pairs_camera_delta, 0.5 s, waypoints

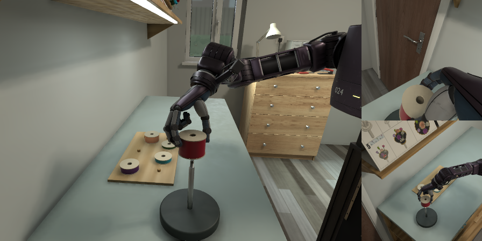R 22 39 445, 13 99 -5, -93 10 -35, 50, tips 13 6 104, 20 69 105, 6 69 105, -9 34 47, -18 34 43. Base. Camera 397, 2 -93 -37

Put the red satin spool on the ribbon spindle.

position x=+0 y=+4 z=-5 rotation rx=-0.5 ry=+0.8 rz=-0.3 grip=-15 thumb thumb_x=+2 thumb_y=+20 thumb_z=-2 index index_x=-1 index_y=-10 index_z=-1 middle middle_x=-1 middle_y=-10 middle_z=-2 ring ring_x=+0 ring_y=+2 ring_z=-1 little little_x=+0 little_y=+1 little_z=+0 | base forward=+0 left=+0 turn_left=+0.0
